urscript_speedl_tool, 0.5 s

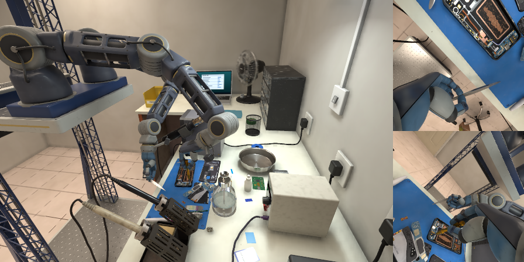R -55 414 553, -10 99 10, -92 -13 38, 0, tips 17 34 103, 21 47 105, 5 44 105, -9 32 50. L -218 492 569, -5 32 -95, 4 -95 -32, 0, tips 15 -31 90, 17 -43 92, 6 -37 58, -8 -34 51. Camera 516, -3 45 89, 100 6 0

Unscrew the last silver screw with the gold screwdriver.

speedl(in_tool([0.002, 0.002, -0.003, 0.06, -0.14, 1.11]), a=5) # right
rq_move(255) # right
set_thumb([0.000, 0.000, 0.000]) # right
set_index([0.000, 0.000, 0.000]) # right
set_middle([0.000, 0.000, 0.000]) # right
set_ring([0.000, 0.000, 0.000]) # right
speedl(in_tool([0.000, 0.000, 0.000, 0.00, 0.00, 0.00]), a=5) # left
rq_move(255) # left
set_thumb([0.000, 0.000, 0.000]) # left
set_index([0.000, 0.000, 0.000]) # left
set_middle([0.000, 0.000, 0.000]) # left
set_ring([0.000, 0.000, 0.000]) # left
